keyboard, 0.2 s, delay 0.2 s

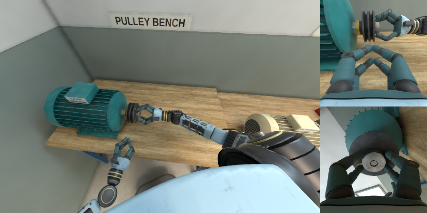R -121 532 362, -99 0 12, -6 89 -46, 50, tips 18 -33 131, 19 33 131, -19 33 131, -19 -33 131. L -169 559 199, 16 10 98, 99 1 -16, 0, tips 18 4 130, 19 -9 131, -19 -7 130, -19 6 130. Base. Head -22 52. Camera 1485, 0 79 62, 100 0 0

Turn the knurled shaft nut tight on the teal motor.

R> x2 thumb 0 3 0 index 0 -3 0 middle 0 -3 0 ring 0 4 0
